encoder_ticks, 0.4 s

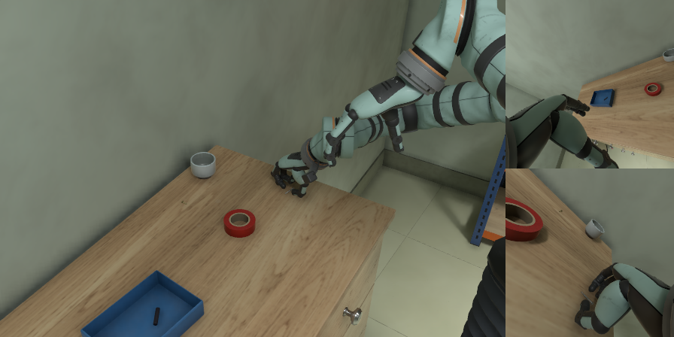R joints 30 55 -21 112 76 -136 137, 471 -381 -3, 0 0 -100, 55 -83 0, 9, tips 15 24 90, 15 55 91, 6 36 62. L joints 122 28 -71 85 119 -115 121, 460 -83 301, 0 0 -100, -100 0 0, 81, tips 13 10 103, 18 -89 104, 3 -90 105. Torso joints 287. Camera 744 478 719, -18 -79 -59, -98 22 0
2384,2673,1807,3326,2908,495,3607,9,15,24,90,15,55,91,6,36,62,3433,2366,1241,3013,3404,744,3420,81,13,10,103,18,-89,104,3,-90,105,287

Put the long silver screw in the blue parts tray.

2383,2673,1807,3326,2910,495,3607,2,15,29,91,15,49,91,5,36,62,3433,2366,1241,3011,3404,744,3420,81,13,10,103,18,-89,104,3,-90,105,287
